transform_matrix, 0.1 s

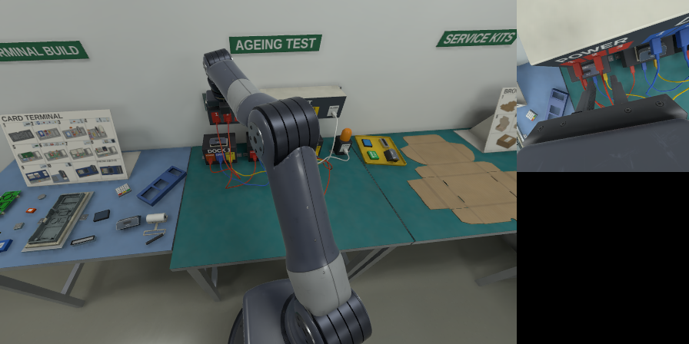R 678 193 254, 35 0 -94, 1 -100 0, 29. Base. Head -6 47. Camera 21 146 654, 68 -7 -73, -10 -99 0
matrix: 0.937 0.007 0.350 0.678 0.007 -1.000 0.001 0.193 0.350 0.002 -0.937 0.254; gripper: 0.029
base: 0.000 0.000 0.000
head: -0.104 0.821

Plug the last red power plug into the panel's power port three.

matrix: 0.924 0.169 0.344 0.631 0.160 -0.986 0.056 0.172 0.348 0.003 -0.937 0.256
